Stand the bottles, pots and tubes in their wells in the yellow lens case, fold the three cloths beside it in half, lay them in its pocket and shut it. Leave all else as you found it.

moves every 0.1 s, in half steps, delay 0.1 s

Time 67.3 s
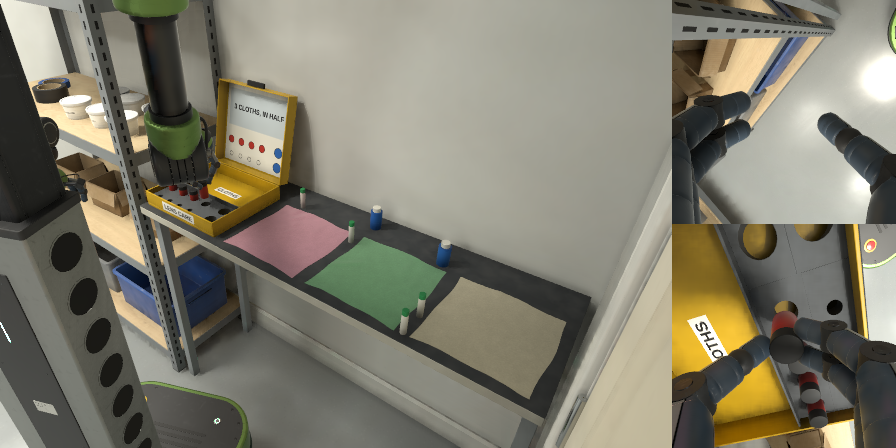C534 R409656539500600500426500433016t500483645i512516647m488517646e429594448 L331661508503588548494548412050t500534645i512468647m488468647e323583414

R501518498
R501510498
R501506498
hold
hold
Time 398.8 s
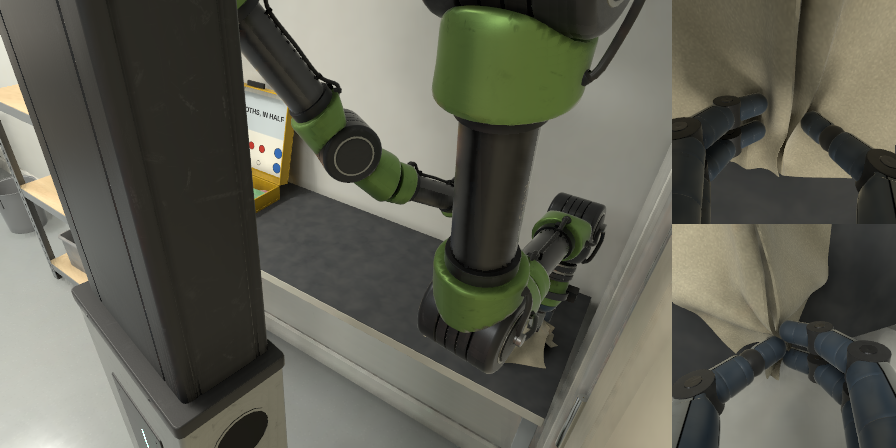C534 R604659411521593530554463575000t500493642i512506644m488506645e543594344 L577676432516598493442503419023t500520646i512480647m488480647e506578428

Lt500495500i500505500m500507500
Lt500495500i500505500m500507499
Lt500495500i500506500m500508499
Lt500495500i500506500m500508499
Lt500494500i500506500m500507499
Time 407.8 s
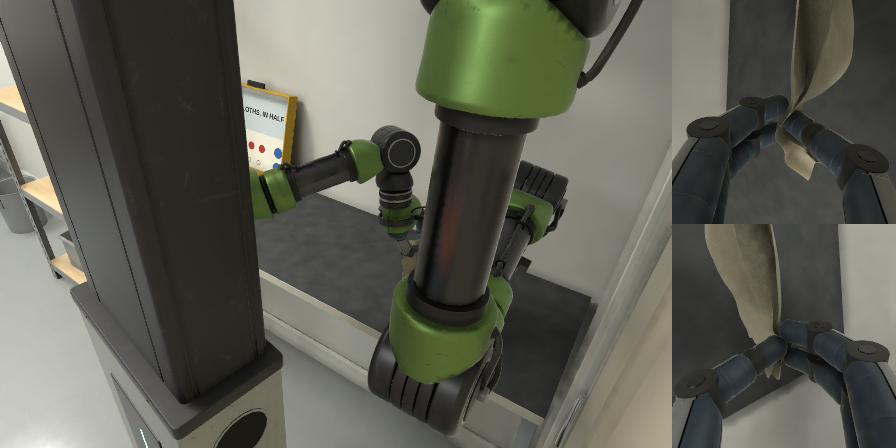C534 R578636416522580555554443561000t500493643i512506645m488506645e528595326 L547636440550580533455557432000t500508646i512495648m488493647e447595410

R434492505503506497500 L439492509504504500500
R434492505 L438492511503504499500
R434492505503504499500 L439492509503504499500
R435492503503504499500 L438492511503504497500
R437492504503506499500 L439492509503504497500
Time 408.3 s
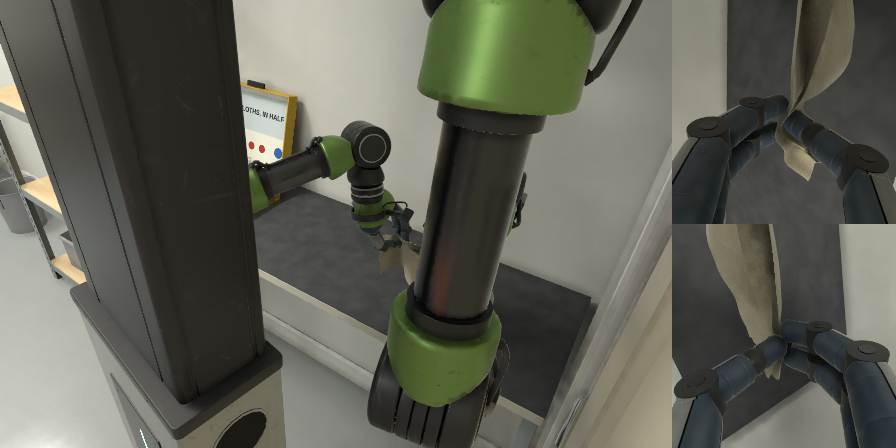C534 R564635418526579556556441558000t500493643i512506645m488506645e526594319 L535635442552579533453559434000t500508646i512495648m488493647e436593405

R437492504503506499500 L439492509503504497500
R436492506503504499500 L439492509504504500500
R436492506503504499500 L439492509504504500500
R434492505503504499500 L438492511504504500500
R435494503503504499500 L438492511503504499500
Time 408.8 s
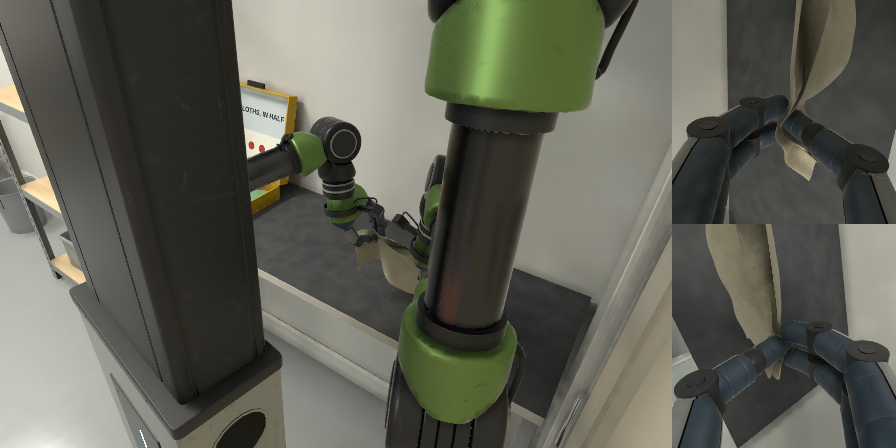C534 R552633419529578556557439555000t500493643i512506645m488506645e528593314 L523633444554577534451561437000t500508646i512495648m488493647e427590398

R435494503503504499500 L438492511503504499500
R437492504503504499500 L440492510503504499500
R436492506503504499500 L440494510504504500500
R440492506503504499500 L445494510
R443494505503504499500 L448494509503502499500
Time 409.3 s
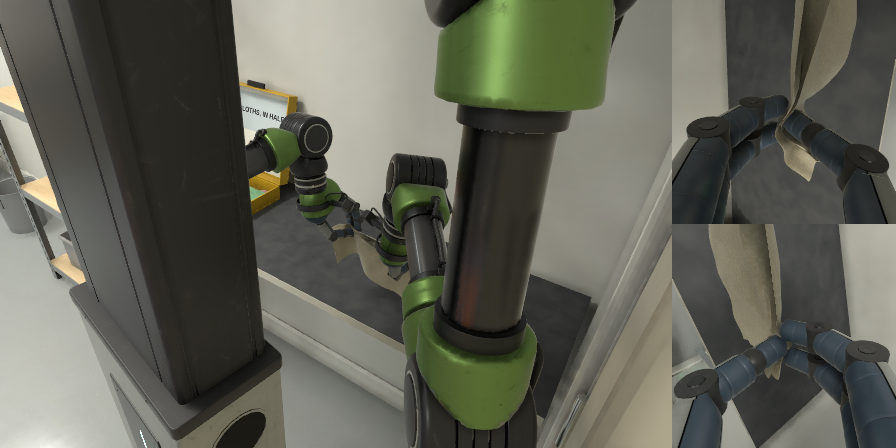C534 R539632420532576556558437552000t500493643i512506645m488506645e533593313 L511632447555576533450563440000t500508646i512495648m488493647e421585387

R453494503503504499500 L457494507503502499500
R462496502 L464496506503502499500
R472496503 L474496504
R479498502 L481498502
R488498501500500500500
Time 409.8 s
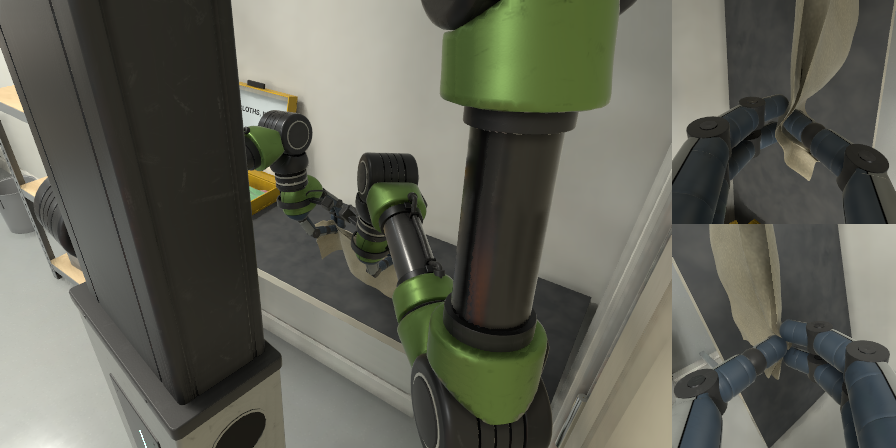C534 R530631421534575556559436550000t500493643i512506645m488506645e536593314 L503631448556575534450564442000t500508646i512495648m488493647e422582377

hold
hold
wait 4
R503500499
L500498500500502500500
hold
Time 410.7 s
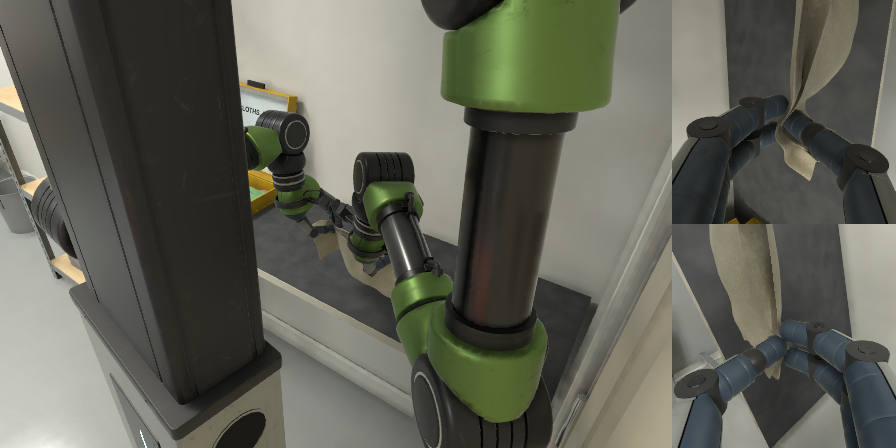C534 R529631421534575556559436550000t500493643i512506645m488506645e536593315 L502631448556575534450564442000t500508646i512495648m488493647e422581375

R500500500
hold
hold
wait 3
B500503501
B499509502
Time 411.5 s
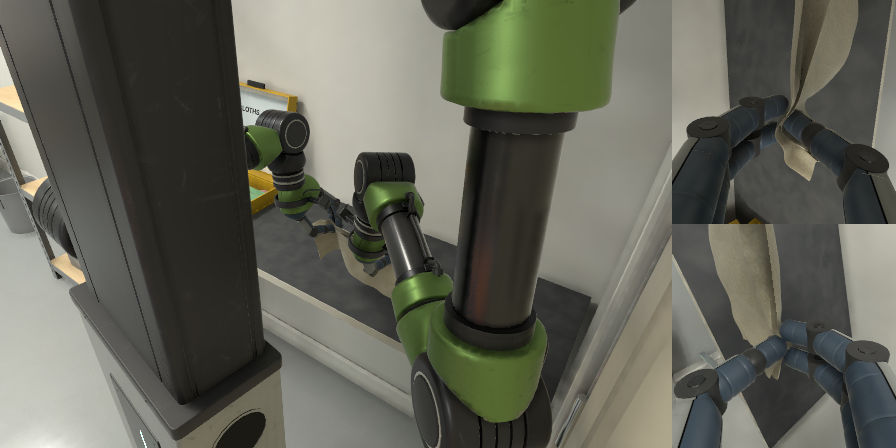C534 R529631421534575556559436550000t500493643i512506645m488506645e536593315 L502631448556575534449564442000t500508646i512495648m488493647e422581375

B499517503
B499524504
L494502504499500497500 B499531505
L494502504 B498538506
B497544507
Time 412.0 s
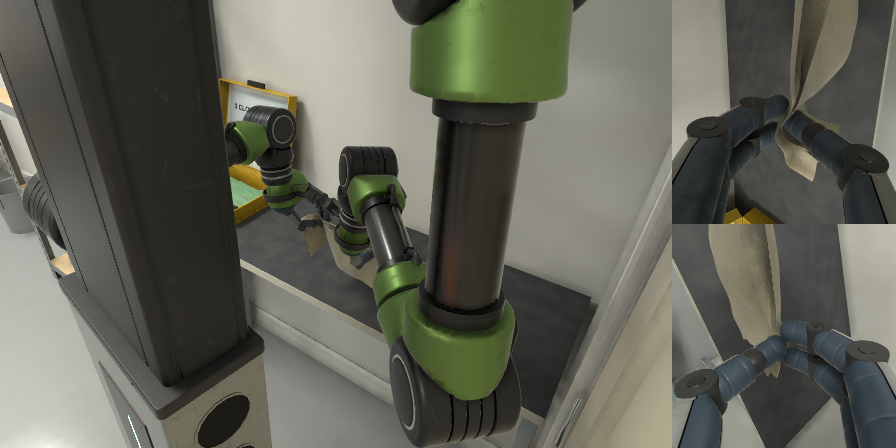C534 R522631428533575557558436551000t500493643i512506645m488506645e529593322 L494631455556575534450564442000t500508646i512495648m488493647e415581381

B497549508
B497554509
B496559510
R497500501 B496563511
B496565512
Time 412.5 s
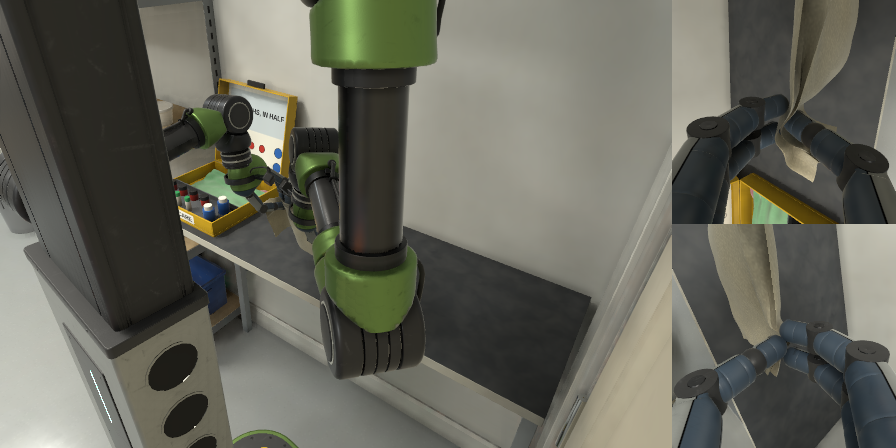C534 R499631447531575558556436552000t500493643i512506645m488506645e510593342 L471631473555575536452564440000t500508646i512495648m488493647e394581396

B496567512
B495569512
B495570511
B496569512
B496568512
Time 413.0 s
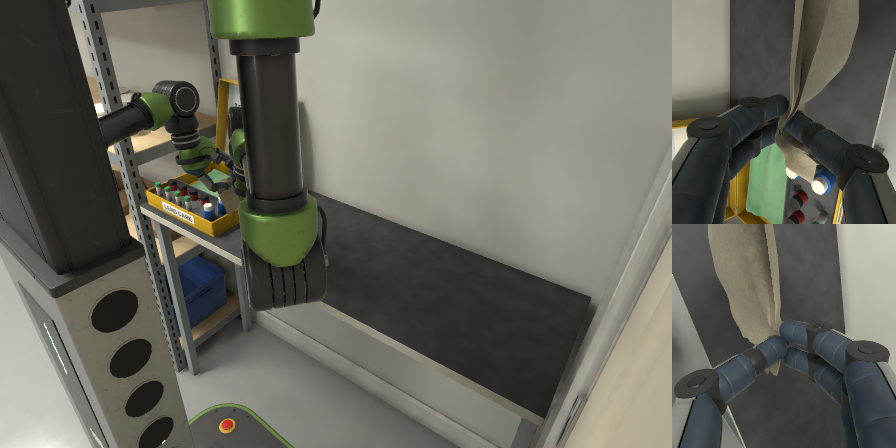C534 R468631471529575559554436555000t500493643i512506645m488506645e484593366 L438631496554575538455564438000t500508646i512495648m488493647e365581416

B496567511
B496564511
B496561511
B496557510
B497552508
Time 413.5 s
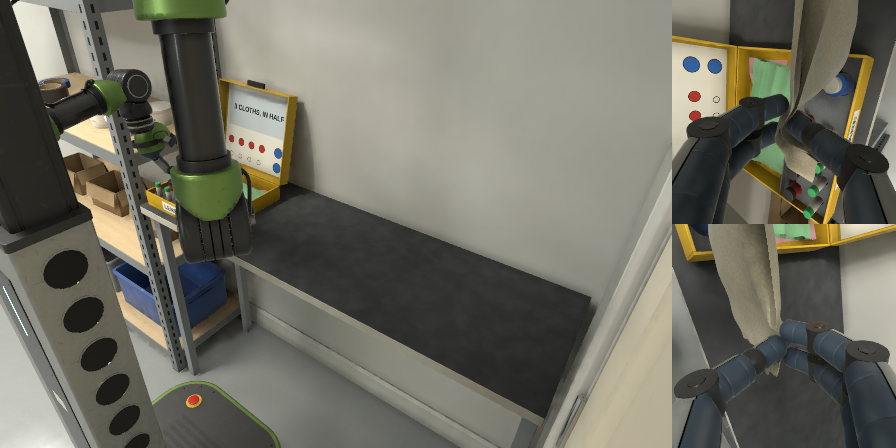C534 R437631494527575560552436557000t500493643i512506645m488506645e457593390 L406631518552575540458564436000t500508646i512495648m488493647e337581434

B498546508
B498541507
B498535506
B498528505
B499521504
